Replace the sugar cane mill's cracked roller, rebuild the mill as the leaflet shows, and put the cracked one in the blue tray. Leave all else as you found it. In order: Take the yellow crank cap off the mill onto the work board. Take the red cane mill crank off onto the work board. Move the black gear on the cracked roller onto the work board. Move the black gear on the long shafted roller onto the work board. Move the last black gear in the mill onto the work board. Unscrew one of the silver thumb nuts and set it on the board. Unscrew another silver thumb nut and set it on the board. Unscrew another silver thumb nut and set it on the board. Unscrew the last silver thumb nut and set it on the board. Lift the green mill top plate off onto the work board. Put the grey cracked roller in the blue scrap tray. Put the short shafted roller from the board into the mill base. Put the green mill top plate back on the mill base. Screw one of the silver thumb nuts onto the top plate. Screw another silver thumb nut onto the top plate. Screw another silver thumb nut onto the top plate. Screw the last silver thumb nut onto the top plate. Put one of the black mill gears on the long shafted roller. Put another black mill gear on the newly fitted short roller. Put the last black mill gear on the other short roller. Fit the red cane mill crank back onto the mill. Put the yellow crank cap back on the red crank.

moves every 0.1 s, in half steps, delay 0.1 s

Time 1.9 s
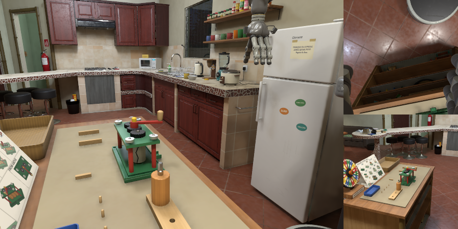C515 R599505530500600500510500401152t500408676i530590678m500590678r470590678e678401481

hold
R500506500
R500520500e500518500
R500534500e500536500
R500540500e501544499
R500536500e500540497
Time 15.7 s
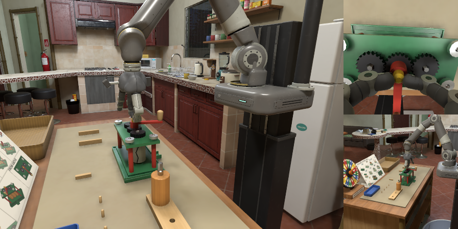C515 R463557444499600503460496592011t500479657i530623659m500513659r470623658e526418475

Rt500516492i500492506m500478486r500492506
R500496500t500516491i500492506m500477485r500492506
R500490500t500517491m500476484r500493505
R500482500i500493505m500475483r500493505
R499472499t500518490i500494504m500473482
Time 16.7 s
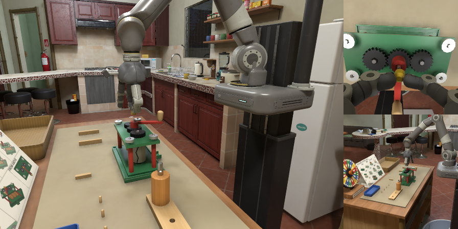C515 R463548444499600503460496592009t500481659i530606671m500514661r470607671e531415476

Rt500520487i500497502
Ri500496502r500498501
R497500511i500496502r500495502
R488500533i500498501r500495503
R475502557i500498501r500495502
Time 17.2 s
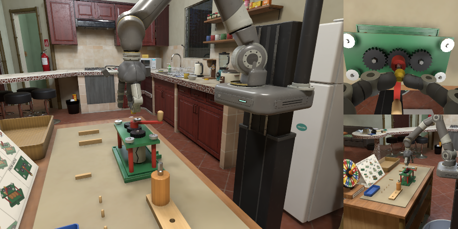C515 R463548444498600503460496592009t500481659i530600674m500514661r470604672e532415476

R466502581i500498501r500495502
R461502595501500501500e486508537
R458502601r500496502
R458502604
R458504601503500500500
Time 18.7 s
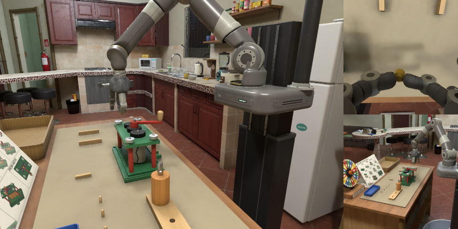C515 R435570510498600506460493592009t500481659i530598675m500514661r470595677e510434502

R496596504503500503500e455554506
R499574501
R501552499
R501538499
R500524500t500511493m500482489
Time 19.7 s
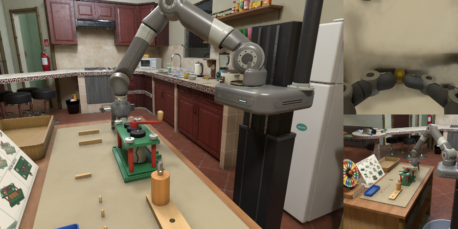C515 R434596512496600508461491591011t500480659i530598675m500514661r470595677e498449504

Rt500492499i500515491m500510499r500517491
Rt500495499i500520487r500521487
Ri500518487r500519487
Ri500513490r500512491
Ri500508493r500509492
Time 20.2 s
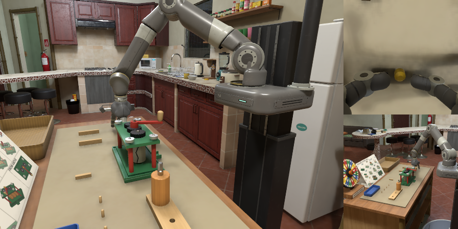C515 R434596512496600508461491591029t500472658i530616664m500525660r470614665e498449504

Rr500506495
Ri500503498
hold
R500494500
R500480500
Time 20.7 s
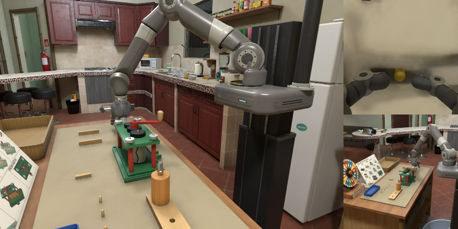C515 R435596512496600508461491591031t500472658i530625657m500526660r470625657e498449504

R500464500
R500452500
R501452499
R501462499
R499476499
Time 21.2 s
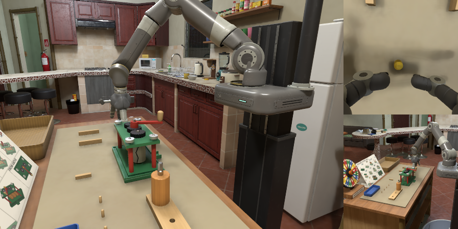C515 R435585512496600508461491591031t500472658i530625657m500526660r470624657e502443504

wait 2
R500500500
hold
Rt500499502i500499501m500502502r500499501
Rt500487512i500492507m500514512r500492507
Rt500463521i500480515m500537520r500480514
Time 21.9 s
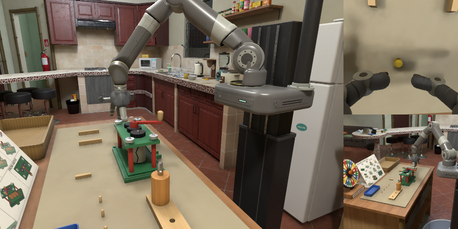C515 R434583512496600508461491591032t500471659i530624657m500527661r470624658e503441503

Rt500445517i500471518m500555516r500476516
Rt500452508i500473515m500549506r500474514
Rr500483508
Rt500483496m500513497
hold
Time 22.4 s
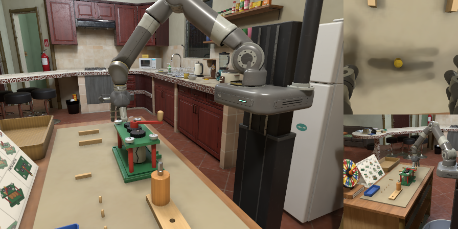C515 R434583512496600508461491591150t500414678i530592677m500587679r470593677e503441503

hold
R501486496t500505499i500492500m500493500r500491501
R504470490t500511500i500487500m500488500r500487501
R507450484499500499500t500511500m500488500r500488500
R511440480t500509499i500489499m500489499r500490499
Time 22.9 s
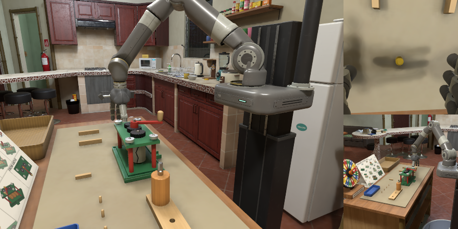C515 R435579510496600508461491592141t500416677i530581678m500581679r470581679e505439502

R510430479t500508500i500489500m500489500r500490500e538462492
R510426476499500499500t500507500i500488500m500488500r500489500
R511424477t500507500i500488500m500488500r500488500
R511426474497498497500t500507499i500488500m500488500r500489500
R514428469t500507499i500488500m500488500r500489500
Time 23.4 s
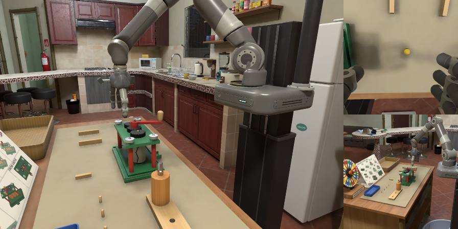C515 R438559504497600507460493592113t500427677i530564678m500564678r470565678e515429499

R518432464497500497500t500508499i500488500m500488500r500488500
R525440454t500509500i500488500m500488500r500488500
R532452447497500497500t500510500i500488500m500488500r500488500
R537468441t500511500i500488500m500488500r500488500
R541480437t500511500i500488500m500488500r500488500
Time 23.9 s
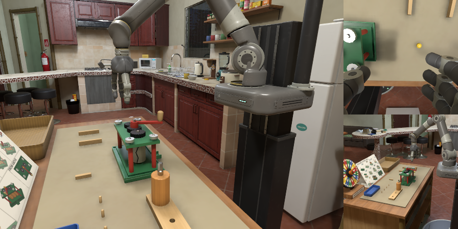C515 R445543492498600504460495592084t500438676i530546678m500546678r470548678e527420492

R541492434497500500500t500511500i500488500m500488500r500488500e529482481
R543498433496500499500t500511500i500488500m500488500r500488500e525484485
R544502434t500512500i500489500m500489500r500488500
R543502433t500512500i500495500m500495500r500495500
R544502431499500499500t500512500i500496500m500496500r500495500
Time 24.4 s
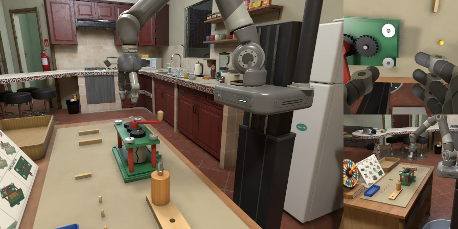C515 R456542474498600503460497592052t500454676i530530678m500529678r470530678e535414486

R546502433497500497500t500512500r500497500
R546502436t500512500i500498500
R543502436t500503499i500497499m500497499r500497499
R540502439497500500500t500511496i500493498m500493498r500493498
R534502447496500499500t500503500i500499500m500499500r500499500
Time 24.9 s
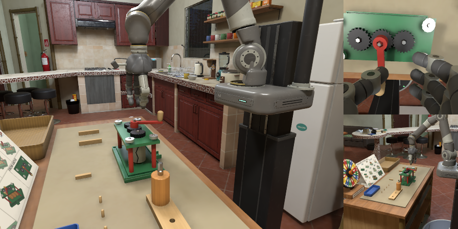C515 R469542455499600502460498592035t500467676i530526678m500526678r470526678e541411480

R526500461t500513497i500495499m500495499r500495499
R517500474t500499502i500503501m500504501r500503501
R508500489t500499502i500503501
R503500497t500496502r500504501
hold
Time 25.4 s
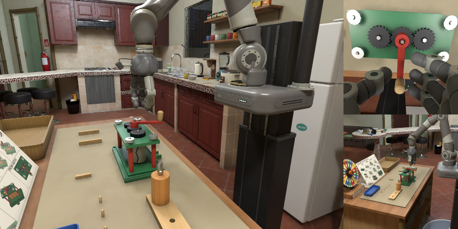C515 R474542448500600500460500592029t500473676i530525678m500525678r470525678e544410477

hold
R501516501
R503534503
R506546503e469512509
R506550503
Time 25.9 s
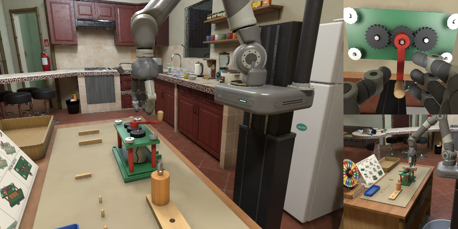C515 R474547448500600500460500592031t500472676i530526678m500526678r470526678e542411477

R506546503
R504538501t500504500i500496500m500496500r500496500
R501530501t500505500i500495500r500495500
R501522501t500505500i500495500m500495500r500495500
R501512501t500505500i500495500m500496500r500495500
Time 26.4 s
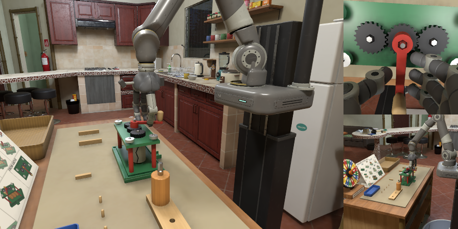C515 R475558448500600500460500592025t500475676i530523678m500523678r470523678e534414478

Rt500505500i500495500m500496500r500495500
Rt500505500i500495500m500496500r500495500
Rt500505500i500495500m500496500r500495500
Rt500505500i500499500m500496500r500495500
Rt500500499m500495501r500499500
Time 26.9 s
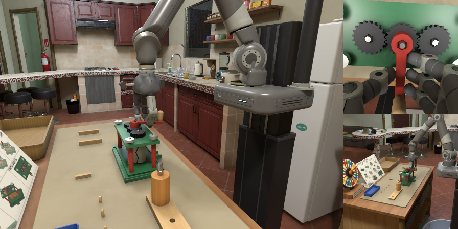C515 R475559449500600500460500592014t500480676i530518679m500518678r470517679e533415478

Rt500500499m500499500
Rt500505498i500496499m500499499r500497499
R500498500t500510497i500494498m500498498r500495498
R500488500t500512496i500493498m500496498r500494498
R500476500
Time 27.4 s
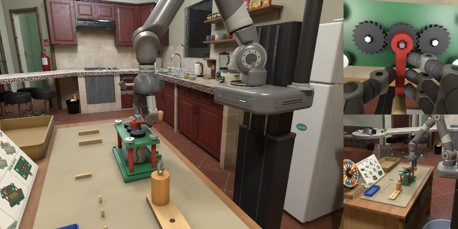C515 R475559449500600500460500592012t500481676i530517678m500517678r470516678e533415478

R500468500m500495498r500494498
R500466500
R499464499
R500466500
R500478500
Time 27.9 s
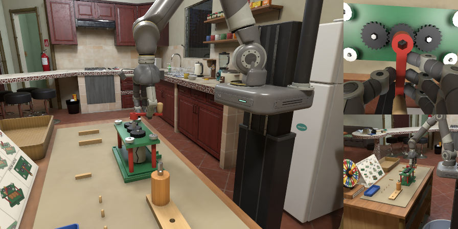C515 R475550448500600500460500592011t500482676i530516678m500516678r470516678e539412478

hold
hold
hold
R486498483
R468498464
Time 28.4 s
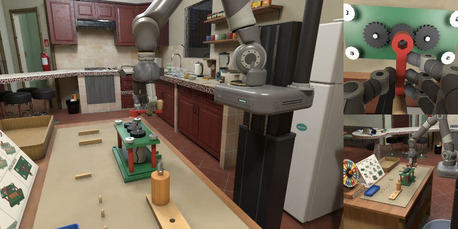C515 R475548448500600500460500592011t500482676i530516678m500517678r470516678e541411478

R450500443500500500500
R438498429
R434498422499500501500e436532483
R432498420e436536480
R432498420500500503500e440538473
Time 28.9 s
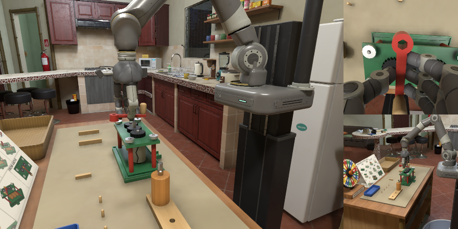C515 R460548431500600500460500592011t500482676i530516678m500516678r470516678e527418474

R432498420499500504500
R432498420
R432502423
R435520426
R444542432499500504500
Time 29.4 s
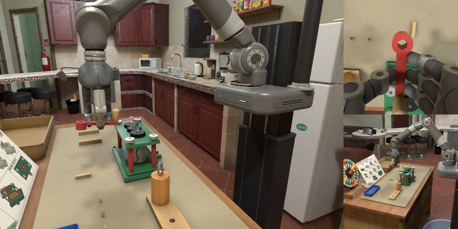C515 R441549409499600500460500592011t500482676i530516678m500516678r470516678e511430464

R460568450
R477590469e456558477
R488600483497498503500
R493604490
R497600492
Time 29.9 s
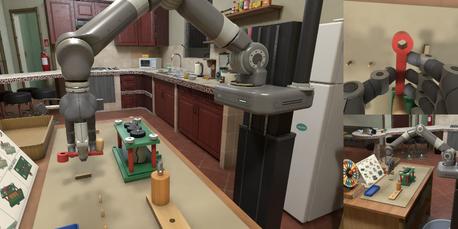C515 R432571398497600499459500591011t500482676i530516678m500516678r470516678e498447454

R497594492499500504500
R497572494
R501550499
R501534501
R500526500t500507498i500496499m500497499r500495499
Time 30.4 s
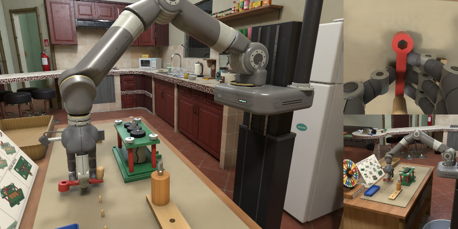C515 R432591397496600499459499591011t500482676i530516678m500516678r470516678e492459449

R500514500t500502499i500499499m500499499r500498499
Rt500499500i500501500m500501500r500501500
Rt500498500i500502500m500502500r500503500
Rt500497500i500503500m500504500r500504500
Rt500496500i500504500m500505500r500506501
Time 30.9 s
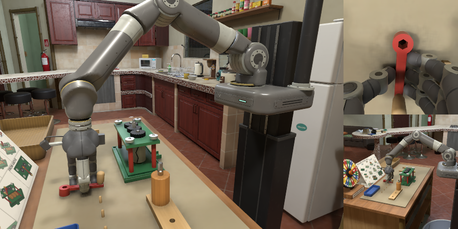C515 R432594396496600499459499591015t500480676i530518679m500518678r470517678e491461448

Rt500490500i500508500m500508501r500512501
Rt500489500r500513501
Rt500490499m500504500r500513500
Rt500496500r500510501
R499502501t500501500
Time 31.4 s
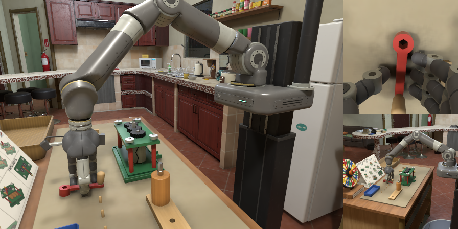C515 R432594396496600499459500591033t500469676i530526679m500526678r470527677e491461448

Rm500501500
R499500501
R499488501i500500499e499494513
R499472501r500499501e503484514
R500456500r500496500
R503450500r500495500
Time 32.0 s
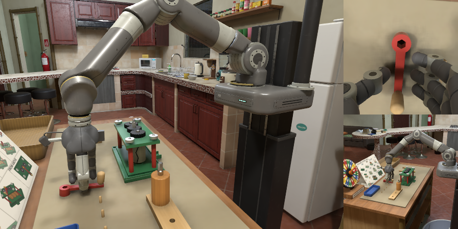C515 R431590397495600498459500591032t500471676i530526678m500526678r470531678e491459450

R501458499
R500472500
R500486500
hold
hold
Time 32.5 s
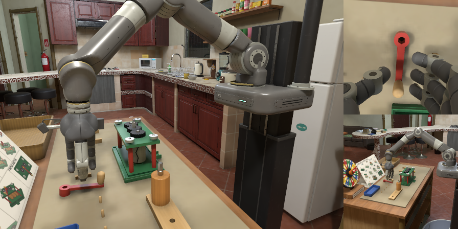C515 R432582397495600498459500591032t500471676i530526678m500526678r470527678e494454451

hold
Rt500497501i500505502m500503501r500505501
Rt500484505i500524505m500519505r500522504
Rt500459506i500556502m500541505r500555502
Rt500446501i500582485m500549501r500582485
Rt500450496i500566481m500546496r500567481
Rm500529494r500538483
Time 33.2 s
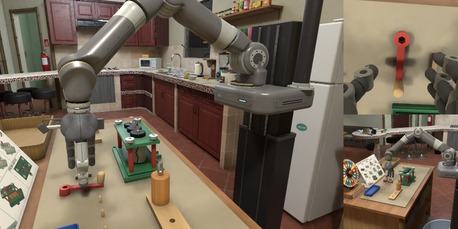C515 R432582397496600498459500591098t500440683i530577682m500561684r470577682e494454451

Rt500486496i500516489r500516489
Rt500492497i500512491r500513490
Rt500496498
R500490500500494500500t500506499i500507495m500492500
R500472500500486500500t500512499m500488500
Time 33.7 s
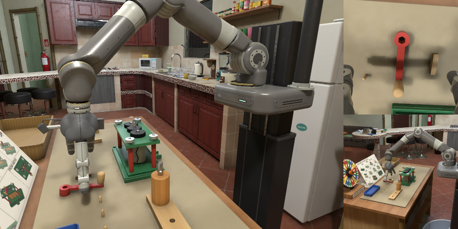C515 R432582397496600498459500591152t500408676i530621660m500590678r470623659e494454451

R500450500499474499500m500489500
R499430501500462497500t500509499m500489500
R500418503501454499500t500507500m500489500
R503412503501450499500t500507500m500489500e519466529
R516416512501444499500t500507500m500489500e520464536
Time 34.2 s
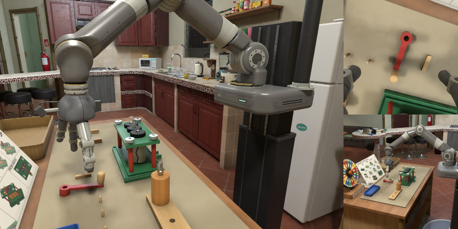C515 R432567397497600497435500576127t500422676i530625657m500573679r470625657e497447456

R529426531501438499500t500507500m500489500e528456543
R546446545503436497500t500507500m500489500e532452548
R557470556503440497500t500508500m500489500e533454552
R563488561503446497500t500508500m500489500e536456552
R565498563501448499500t500509500m500489500e539460549
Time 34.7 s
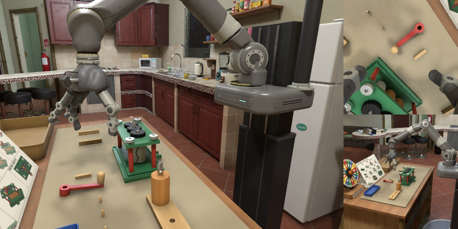C515 R441550406499600498404499529101t500432676i530625657m500556678r470625657e505435468

R567500563501450499500t500509500m500495500e540464547
R567500563503452497500t500509500m500495500e543466545
R563500561504454499500t500509500e543468539
R559500557503456500500t500509500
R550500546501462499500t500509500
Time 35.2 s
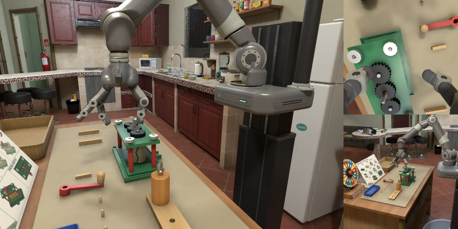C515 R459549423499600499402499481080t500443677i530625657m500546678r470625657e517424481

R536500532501474499500t500500499m500496499
R519502518501486499500t500502499i500498502m500491499r500498502
R507502507i500500499m500499500r500499500
R501500501t500506500i500499501m500495500r500499501
Rt500504500i500502498m500505500r500501499
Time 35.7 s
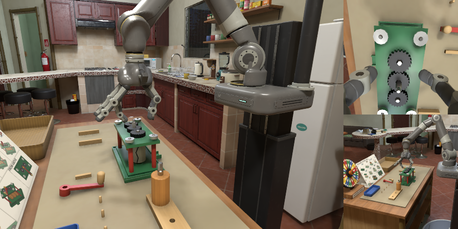C515 R468550431499600500408499460067t500449676i530623658m500540678r470624658e524420485

Ri500504496r500504496
R500510500i500503497r500503497
R500528500i500503497m500502500r500503497
R500542500
R500548500
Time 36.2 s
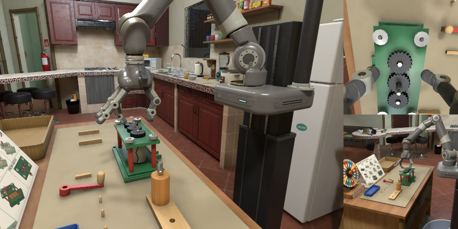C515 R468552431500600500408500461068t500453676i530622659m500544678r470622659e522421485

R499542499t500505500i500502498m500495500r500503497
R500532500
R501520501500498500500t500505500
Rm500495500r500503498
R500500500t500513498i500500499m500481496r500500499
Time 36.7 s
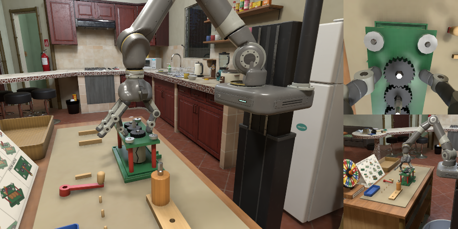C515 R468562431500600500408500460060t500457676i530621660m500540678r470621660e516425484

Rt500522495i500497502m500468491r500496503
Rt500524494i500493505m500468490r500492506
Rt500528491i500494504m500462485r500492506
Ri500496503r500492506
Rt500529491m500460484r500492505
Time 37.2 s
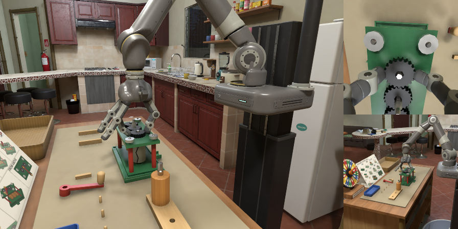C515 R468562431500600500408500460044t500463675i530610669m500531676r470616664e516425484

Ri500501499r500492505
Rr500492505
Rr500492505
R500492500i500503498r500492505
R500476500r500491504
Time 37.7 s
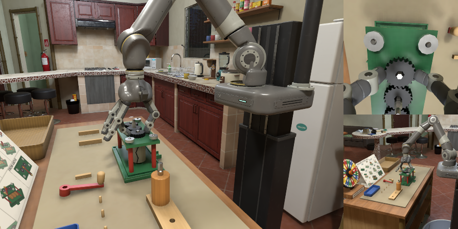C515 R468562431500600500408500460044t500464675i530604673m500531677r470604671e516425484

R496466499
R490462496
R470470493e494504509
R439484494i500503498m500459483r500499501
R414496497
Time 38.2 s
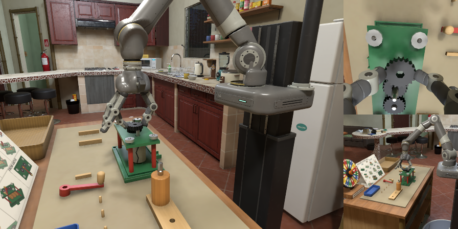C515 R465555430500600500408500460044t500464675i530605672m500532677r470595675e519423485

R400500497
R394502497
R392504499
R398518499
R408540500e440570490
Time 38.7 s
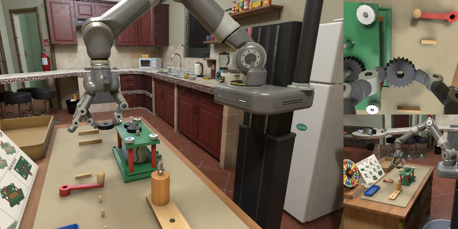C515 R438555429501600500408501460044t500464675i530605672m500532677r470595676e504436483

R431566500
R458590501
R482602499
R496604499
R501592499
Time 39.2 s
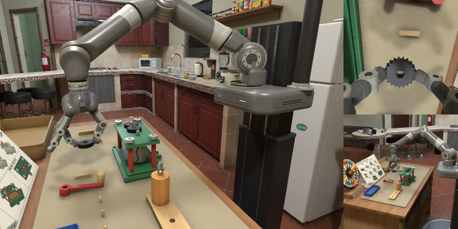C515 R422574429501600500408501460044t500464675i530605672m500532677r470595676e489455479

R503570500
R503548500e486530503
R503534500
R503522500t500514496i500501499m500478493
R501508499t500501500i500501500m500499500
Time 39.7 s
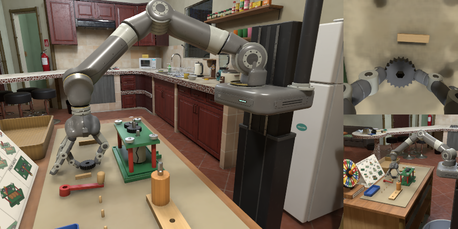C515 R422593429500600500408500460044t500464675i530605672m500532677r470594676e484465478

R500498500t500498500m500501500
R500496500t500498500i500502499m500502500
R500496500t500497500m500503500
Rt500492500i500506496m500508500r500509496
Rt500492500i500511492m500509500r500517491
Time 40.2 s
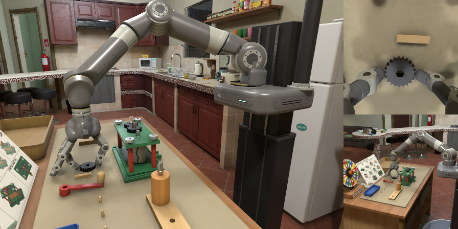C515 R422593429500600500408500460050t500461675i530606672m500535677r470594676e484465478

Rt500495500i500513490r500520488
Ri500513490r500519487
R500486500t500498501i500509492m500502501r500514489
R500464500i500506495r500510492
R500436500
